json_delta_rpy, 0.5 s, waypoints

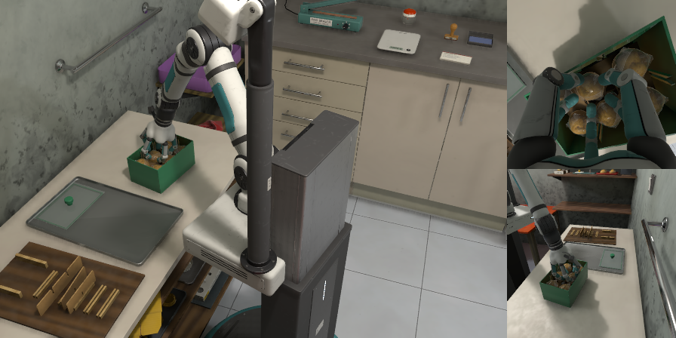R 612 -152 89, 29 6 -95, -94 -17 -30, 47, tips 0 -32 146, 30 -10 146, 18 26 146, -18 25 146, -30 -9 146. Base. Camera -548 920 1223, 45 -65 -62, -82 -57 0

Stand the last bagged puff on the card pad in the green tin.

{"arm": {"position": {"x": 0.0, "y": 0.0, "z": 2.0}, "rotation": {"roll": -0.3, "pitch": 0.3, "yaw": 0.0}, "grip": 0.25, "thumb": {"thumb_x": 0.0, "thumb_y": 5.2, "thumb_z": 0.0}, "index": {"index_x": -3.1, "index_y": 1.9, "index_z": 0.1}, "middle": {"middle_x": -2.0, "middle_y": -2.9, "middle_z": 0.0}, "ring": {"ring_x": 2.8, "ring_y": -3.7, "ring_z": 0.1}, "little": {"little_x": 3.3, "little_y": 1.3, "little_z": 0.3}}, "base": {"forward": 0.4, "left": 0.6, "turn_left": 0.0}}
